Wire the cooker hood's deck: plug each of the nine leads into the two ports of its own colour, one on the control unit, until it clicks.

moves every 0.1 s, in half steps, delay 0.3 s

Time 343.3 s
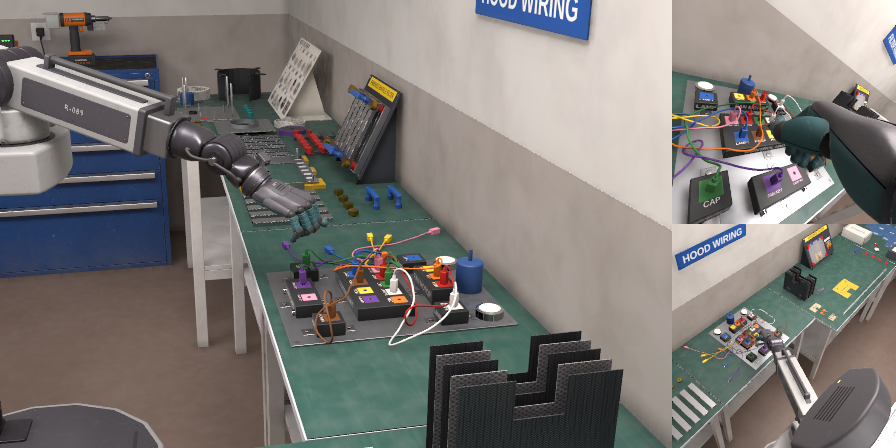C520 R488645632530595507584477451000t537570601i519533578m505530579r491528578l479532577e425598647

R502540500496502500500l501500497
R502562500l502500498
R502572500
R502568500l501500499
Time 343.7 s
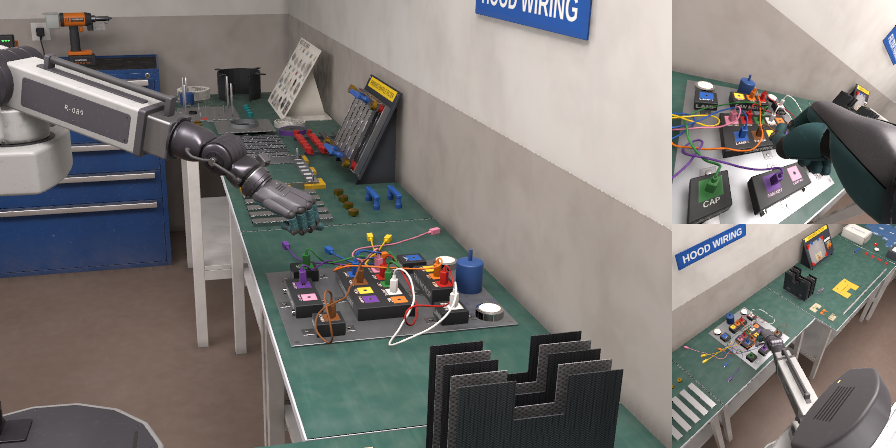C520 R488647632530595506584476452000t536566601i519532574m505529574r492526569l480528566e425601648

R500550500
R500534500
R502524502t498500500
R504518502500500502500
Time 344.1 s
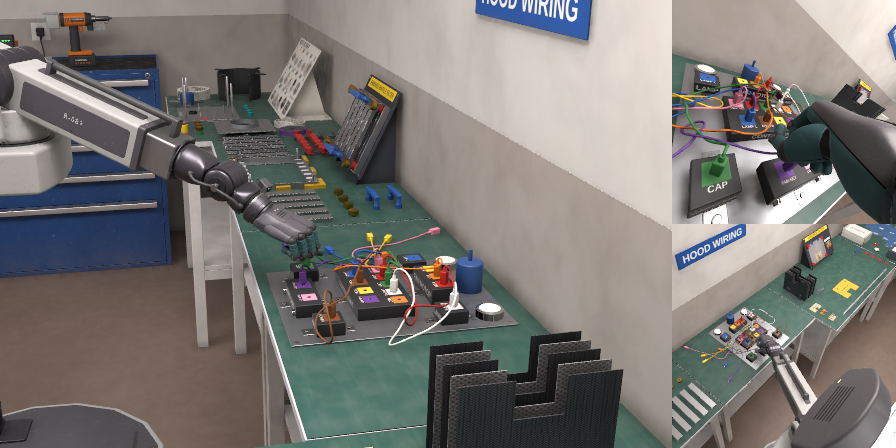C520 R489661632531595505584476451000t536565601i519532574m505529574r492526568l481529564e426612648

R504518502
R506522502r499500501
R506524502
R506524502
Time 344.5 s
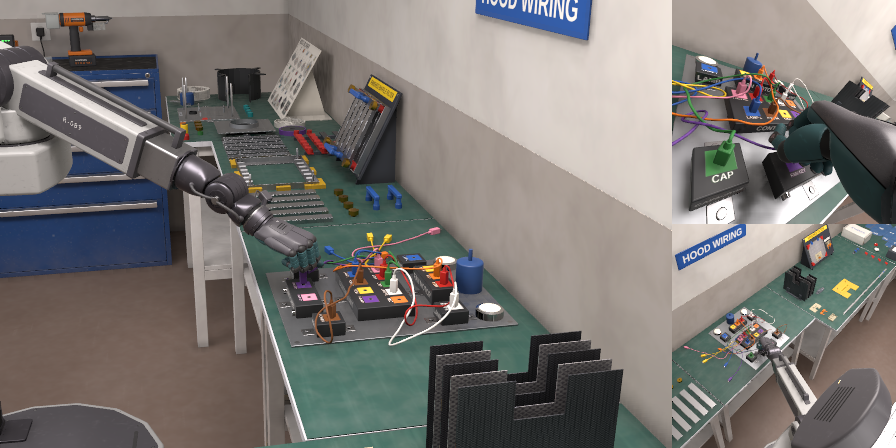C520 R489664632530595504584476451000t536565601i519532574m505529573r492526567l481529564e427615648

R506524504m500501503
R506524504m500501504r500500503
Rm500501505
hold
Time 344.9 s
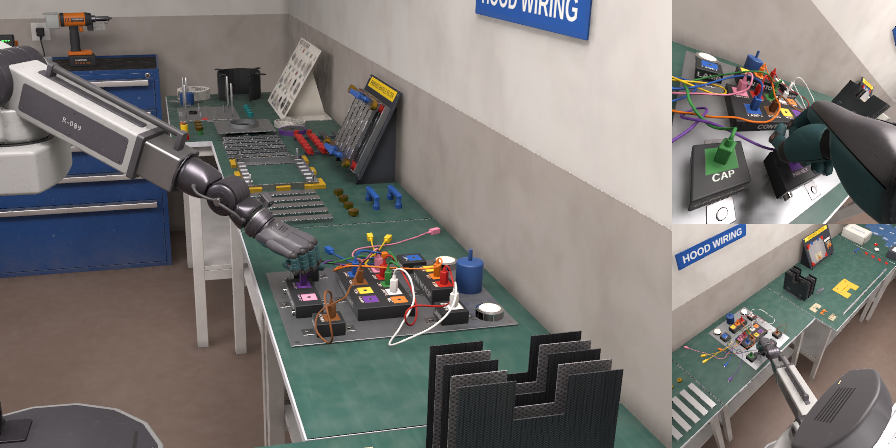C520 R489666632530595504584475451000t536565601i519532574m505528571r492526567l481529564e427616648

Rm500501506r499499504
Rm500501507
hold
Rm500502508r500500504
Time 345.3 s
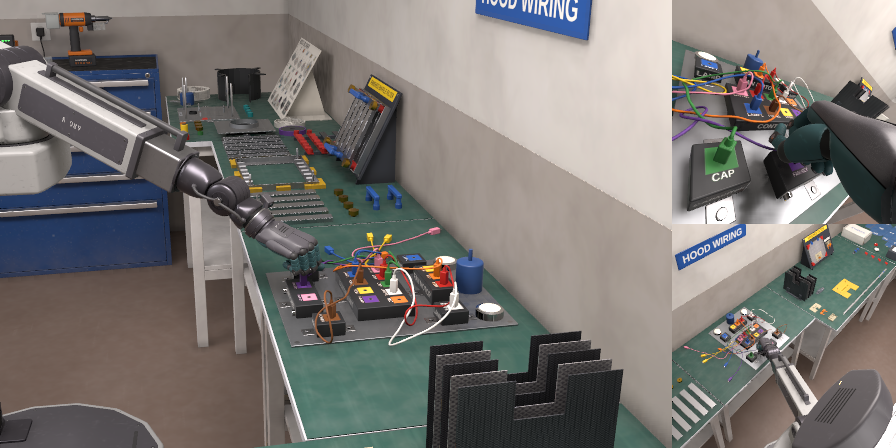C520 R489666632530595503584475452000t536565601i519532574m506528572r491526567l481528564e428616648

hold
R506524506m499502508r500500505
hold
R506520502
hold
R504520500
R504520502r500501502
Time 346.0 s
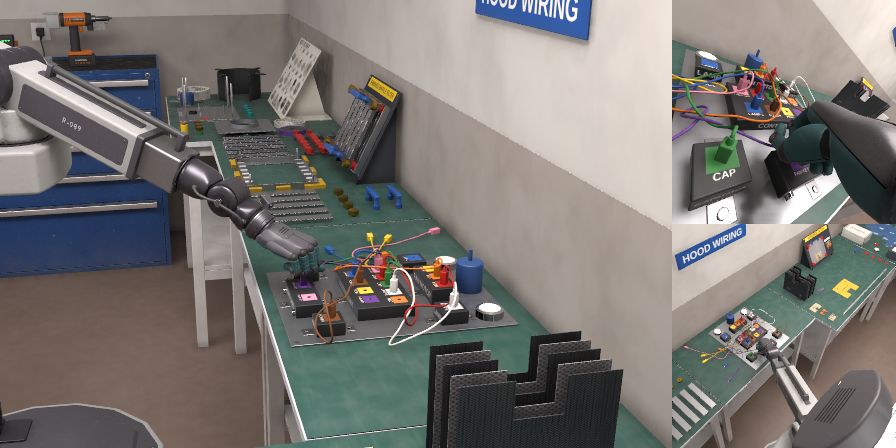C520 R489666632530595503584475451000t536565601i519532574m506529574r492526569l481528564e428617648

R502520504
hold
R506522504r500500501
hold
Rm500500506
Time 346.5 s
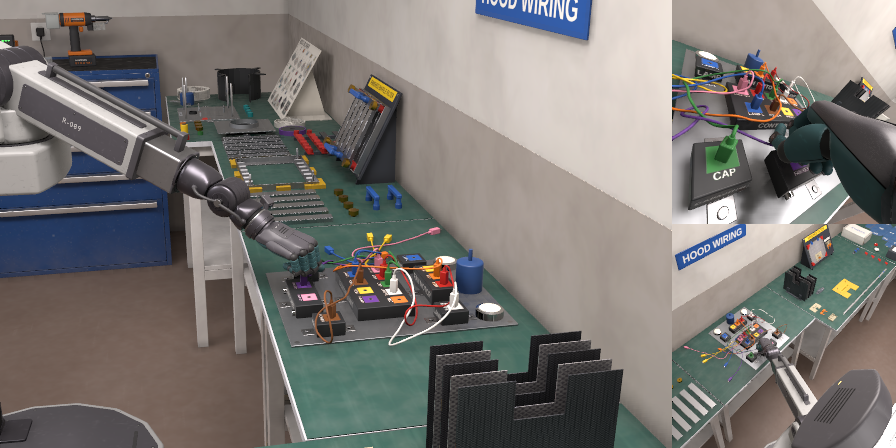C520 R489667632530595503584475452000t536565601i519532574m506529574r492526569l481528564e427617648

Rr500500501
hold
Rr500500501
hold
Rr499500500
R504514502
R500500502m499500506
R498484502
R498466502
R500452500m500500499
R500440500m501500496r500500499
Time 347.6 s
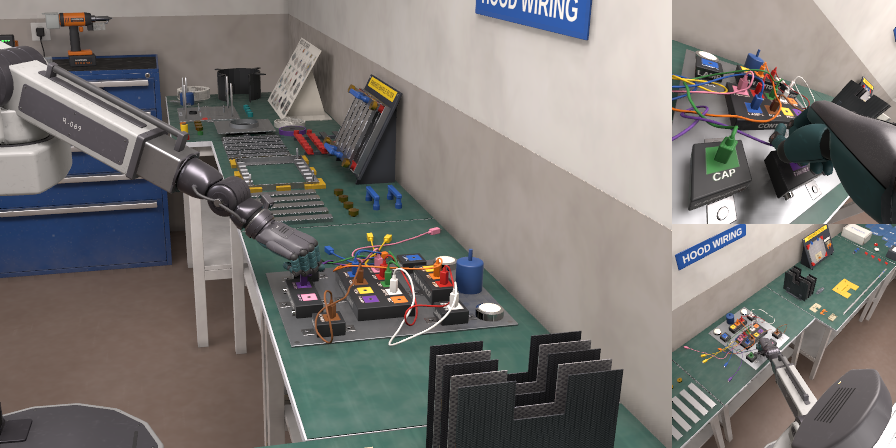C520 R489666632530595504584476451000t536565601i519532574m505529578r491526569l481529564e427615648

R502440500m501500495
R502446500
R502462500m500500498r500500499
R502482502
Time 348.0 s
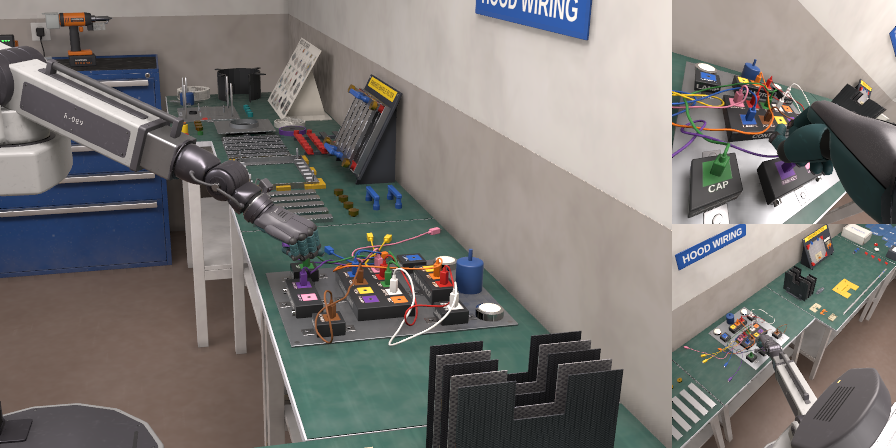C520 R489655632530595505584476451000t536565601i519532574m505529577r491526569l481529564e426605648

Rm500500499
R502502500
Ri501500500
Rt499499500i500501500
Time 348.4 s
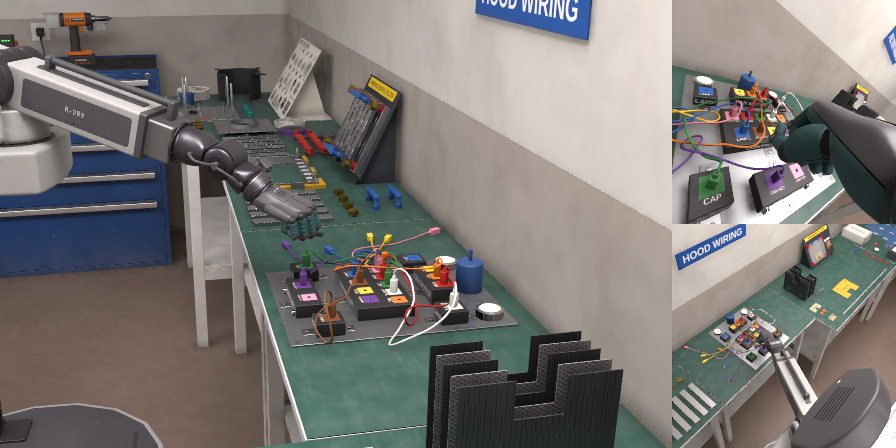C520 R489648632530595505584476451000t536565601i519532574m505529575r492526569l481529564e426601648

hold
Rt499498501i500500505
Rt500485511i502508526m500501502r500501500
Rt497462520i502532545m501502505r500501502l501501502
Rt486445519i498563539m501505510r500503506
Rt485443509i497560518l501503505
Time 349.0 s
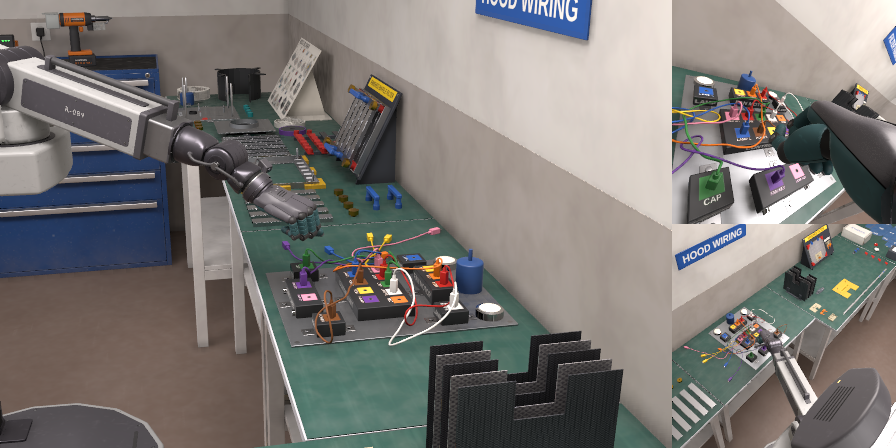C520 R489648632530595505584476451000t536561604i519532582m505529575r492526569l481529564e426601648

Rt488458501i495540499m500504506
Rt490478498i497517496m500503504r500501502l501502504
Rr500501502
Rt496498500i500502499l501501502
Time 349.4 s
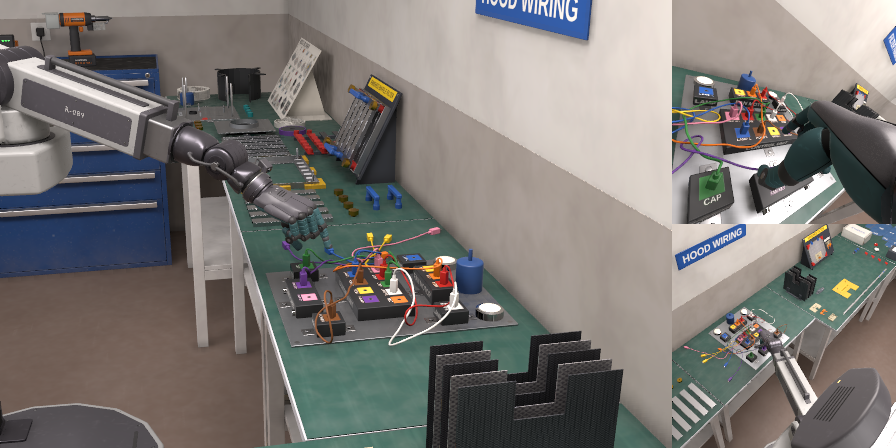C520 R489648632530595505584476451053t522498622i517597621m506534584r492529575l481531568e426601648

R502494500t498506501i500497501r499501501
R500484500t500510501i500494502
R500470500t500513500i500491502
R502452500t500511500i500491502
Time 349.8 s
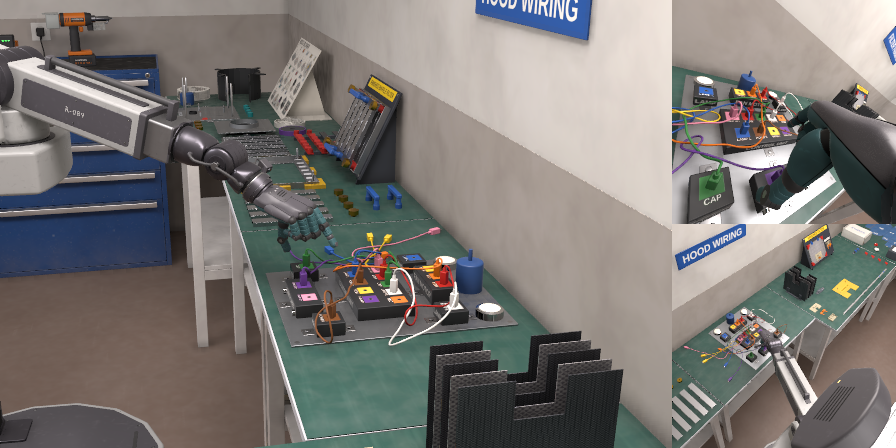C520 R489647632530595505584476451063t515492622i516603619m506536587r492530578l482532570e426600648

R502442500t500510500i500492502
R502440500t500510500i500496501
R502452500t500508500i500495501
R502478500t500506500i500493501
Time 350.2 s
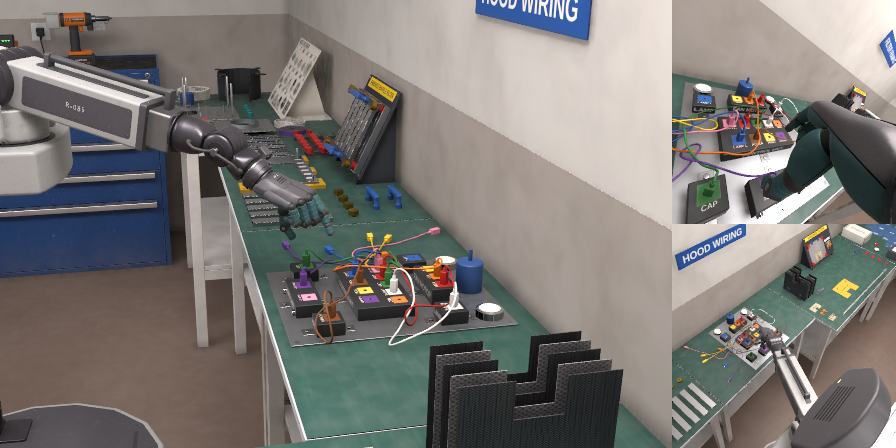C520 R489640632530595505584476451045t515505622i515593621m506536587r491531578l482532570e425595648

Rt500504500i500490501
Rt500504500i500489501
Rt500504500i500489500
Rt500504500i500492500 B501500500
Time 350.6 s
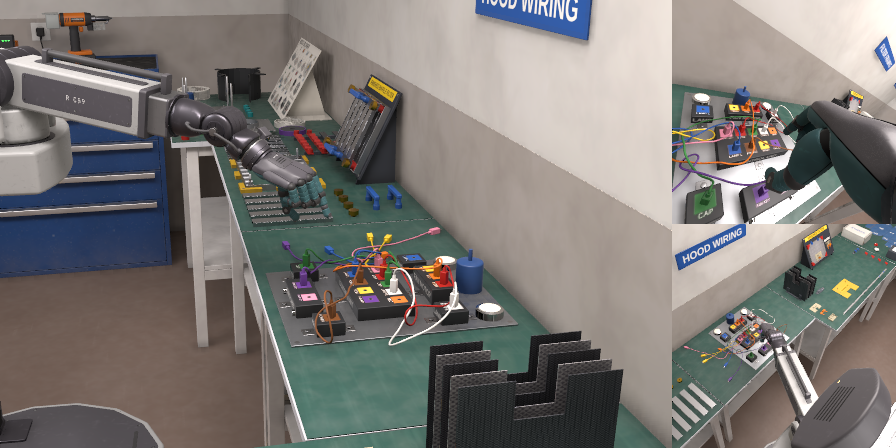C520 R489632632530595505584476451031t515515622i516584623m506536587r491531578l482532570e425588648

Rt500505500i500495500 B509500500
Rt500506500i499495500 B524500500
Rt500506500 B537499500
Rt500504499i500490499m500500499r500500499l501500500 B540499499
